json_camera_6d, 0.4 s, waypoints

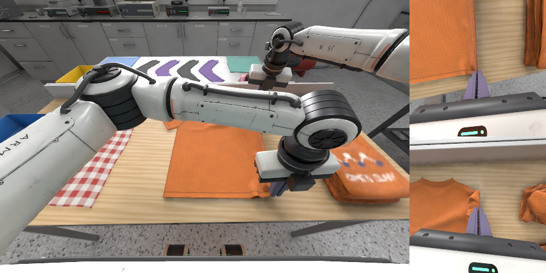R 219 -138 590, 0 49 87, 99 15 -8, 3. L 192 147 371, 16 65 74, 99 -11 -11, 3. Base. Head 0 49. Camera 427, 0 -66 -75
{"right": {"position": [0.219, -0.138, 0.590], "rotation": [0.170, -0.860, 0.481, 0.985, 0.148, -0.084], "gripper": 0.003}, "left": {"position": [0.192, 0.147, 0.371], "rotation": [-0.010, -0.751, 0.661, 0.988, -0.111, -0.112], "gripper": 0.003}, "base": [0.000, 0.000, 0.000], "head": [-0.001, 0.851]}

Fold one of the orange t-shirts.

{"right": {"position": [0.235, -0.123, 0.621], "rotation": [0.172, -0.861, 0.479, 0.985, 0.149, -0.084], "gripper": 0.004}, "left": {"position": [0.208, 0.159, 0.385], "rotation": [-0.010, -0.753, 0.658, 0.981, -0.135, -0.139], "gripper": 0.004}, "base": [0.000, 0.000, 0.000], "head": [0.001, 0.851]}
